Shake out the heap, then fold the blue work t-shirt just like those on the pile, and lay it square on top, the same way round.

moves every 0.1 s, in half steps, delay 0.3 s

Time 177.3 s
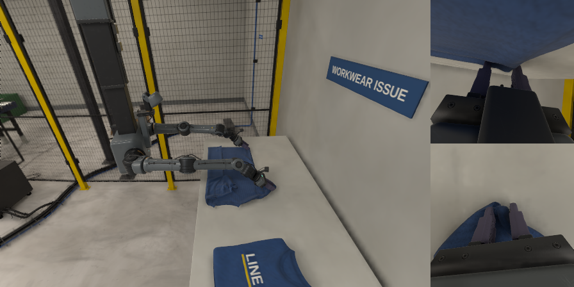C530 R579726499577564500500501400025e450673494 L557726624577564499501500600028e427678625

hold
hold
hold
R498506498500500502490 L496504500500500502490
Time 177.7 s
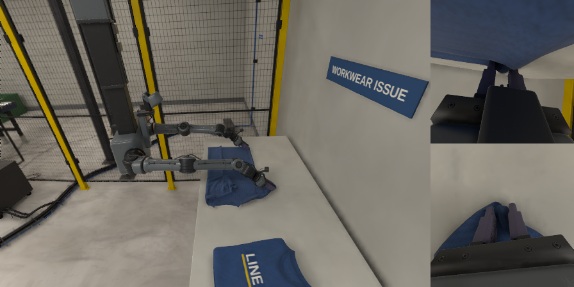C530 R579726499577564500500500400025e450673493 L557726624577564499501500600025e427678625

hold
R496506500 L498504502500500500497
hold
L496504502
R498506498498500500497
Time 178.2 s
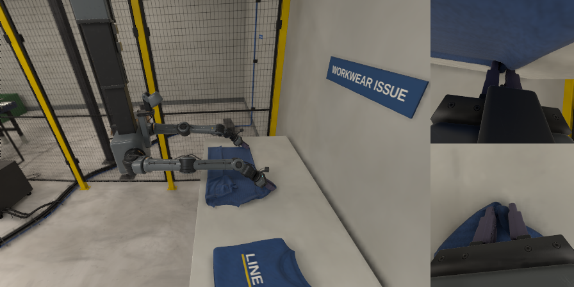C530 R579726499577564500500501400025e450673494 L557726624577564499501500600012e427678625

hold
hold
hold
R496506498500500502494 L498504502502498502494
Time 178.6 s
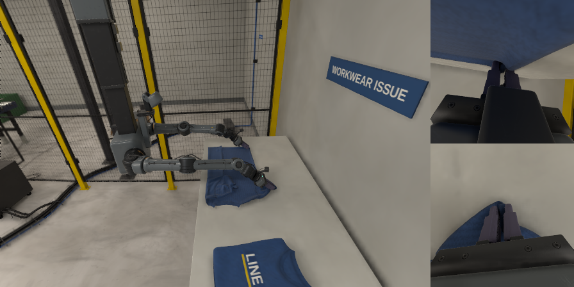C530 R579726499577564500500500400012e450673493 L557726624577564499501500600013e427677626

R496506498500500502494 L496504502502498502494e500502494
L496504498500500500494e501494510
Le500498506
hold
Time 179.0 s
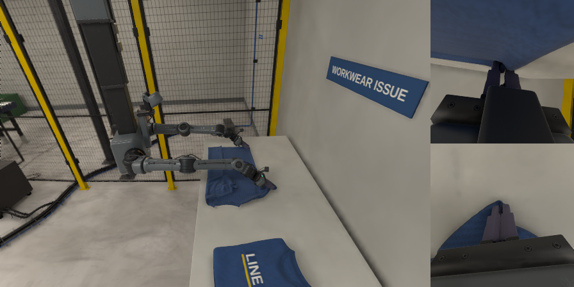C530 R579726499577564500500501400005e450673493 L557726624577564500500500600012e427678625

hold
hold
hold
hold
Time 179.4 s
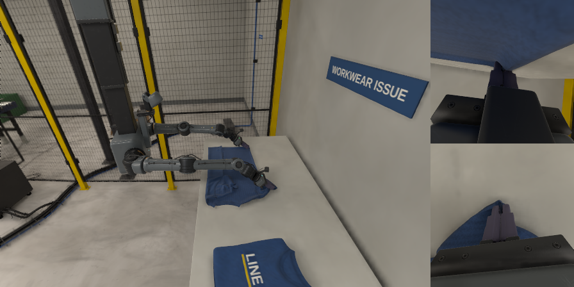C530 R579726499577564500500500400005e450673493 L557726624577564499501500600005e427677626

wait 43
R496486500 L498492500500500500500e499502490
R492466501500502500500 L496486502e499498492
R490456499500502498500 L494488502e501488512
R488456499 L496484500500500498500e501484536
R482460501500500498500 L495486492
R480464502 L492484499500500498500e499510556
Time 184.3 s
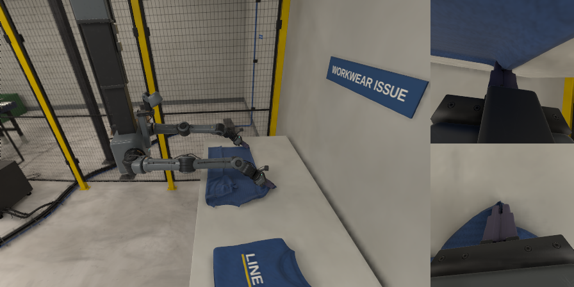C530 R577721499577564500499500400005e449668490 L556725624577564499501500600005e427676626

R476466500e481464465 L490478503e495520559
R470466500500500498500 L489470509
R466462503 L491472507500500498500
R462472501 L488488501500500498500
